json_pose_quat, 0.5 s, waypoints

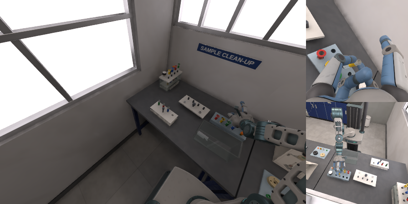R 685 50 129, 80 22 -56, 26 -96 1, 10, tips 0 -15 158, 94 0 158, 0 15 158, 24 0 98. Base. Camera -2 215 733, 49 44 -76, 67 -74 0
{"arm": {"position": [0.685, 0.050, 0.129], "rotation": [0.061, -0.875, -0.119, -0.466], "gripper": 0.010, "thumb": [0.000, -0.015, 0.158], "index": [0.094, 0.000, 0.158], "middle": [0.000, 0.015, 0.158], "ring": [0.024, 0.000, 0.098]}, "base": [0.000, 0.000, 0.000]}

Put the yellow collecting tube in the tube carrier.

{"arm": {"position": [0.652, 0.101, 0.189], "rotation": [0.065, -0.875, -0.122, -0.464], "gripper": 0.000, "thumb": [0.000, -0.007, 0.154], "index": [0.093, 0.000, 0.157], "middle": [0.000, 0.001, 0.151], "ring": [0.023, 0.000, 0.098]}}
